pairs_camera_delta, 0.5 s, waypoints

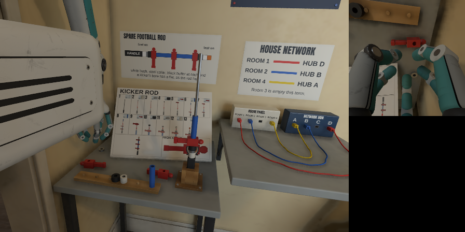R -288 72 678, -10 95 29, -54 -30 79, 37, tips 0 -27 147, 26 -8 146, 16 22 147, -16 21 146, -26 -8 147. Base. Camera 422, 5 -95 -31

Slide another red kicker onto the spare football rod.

position x=-23 y=+25 z=+12 rotation rx=+0.0 ry=-0.3 rz=+0.3 grip=+1 thumb thumb_x=+0 thumb_y=+0 thumb_z=-1 index index_x=+0 index_y=+0 index_z=+0 middle middle_x=+0 middle_y=+0 middle_z=+0 ring ring_x=-1 ring_y=+0 ring_z=+0 little little_x=+0 little_y=+0 little_z=+0 | base forward=+0 left=+0 turn_left=+0.0
